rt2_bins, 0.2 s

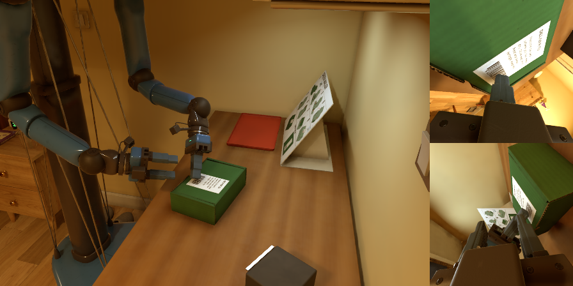R 420 -98 145, 81 56 -19, -24 1 -97, 50. L 460 -30 89, 25 -63 -74, 70 -41 59, 0. Base. Camera 900 -816 679, -38 80 -47, 90 43 0

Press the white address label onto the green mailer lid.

0 128 128 128 128 128 128 119 127 128 126 128 128 128 255 128 128 128
